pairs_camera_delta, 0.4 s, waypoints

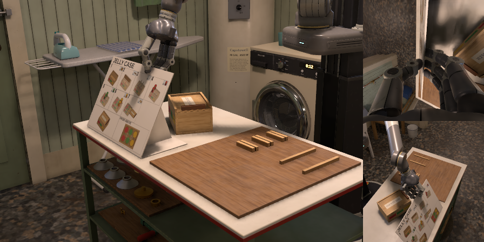R -106 -185 1601, -31 95 7, 75 19 63, 0, tips 0 -12 175, 30 8 178, 0 9 178, -30 9 177. Base. Camera 610, -4 -94 -33

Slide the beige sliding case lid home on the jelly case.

position x=+7 y=+1 z=-9 rotation rx=+0.0 ry=+0.4 rz=+0.2 thumb thumb_x=+0 thumb_y=+17 thumb_z=-8 index index_x=+0 index_y=-10 index_z=-4 middle middle_x=+0 middle_y=-9 middle_z=-3 ring ring_x=+0 ring_y=-8 ring_z=-3 | base forward=+0 left=+0 turn_left=+0.0
